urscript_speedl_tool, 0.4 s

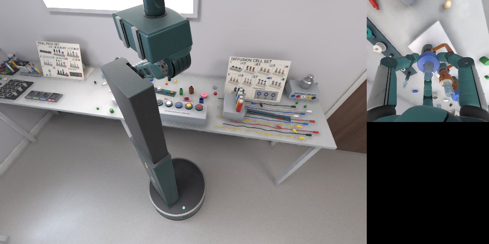R -358 863 995, 1 100 0, -98 1 -20, 43, tips 0 -28 152, 26 15 152, -26 15 152. Base. Camera 986, -3 79 62, 100 3 0

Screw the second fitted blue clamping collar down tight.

speedl(in_tool([-0.001, 0.001, 0.000, 0.00, 0.02, 0.06]), a=5)
rq_move(207)
set_thumb([0.000, 0.000, 0.000])
set_index([0.000, 0.000, 0.000])
set_middle([0.000, 0.000, 0.000])
set_base([0.000, 0.000, 0.000])
